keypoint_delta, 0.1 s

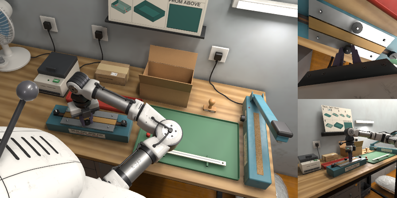R -218 862 645, 0 100 -1, 90 0 43, 23. Base. Camera 945, 4 74 67, 100 -5 0

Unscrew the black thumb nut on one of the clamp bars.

R500500500500500475499500525 B500500500
